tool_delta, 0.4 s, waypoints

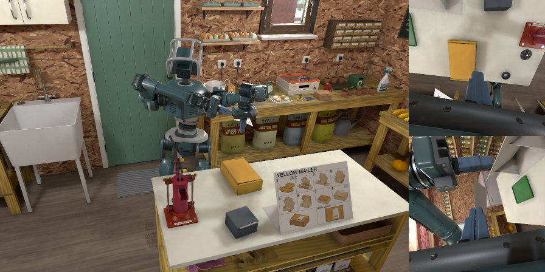R 158 630 1350, 94 18 -27, -20 98 -5, 0. L 209 677 1252, 0 100 0, -98 0 -18, 0. Base. Camera 1090, 2 50 87, 100 -3 0

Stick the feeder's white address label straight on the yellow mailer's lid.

R501501500500500500500 L501502500501500499500 B495522529
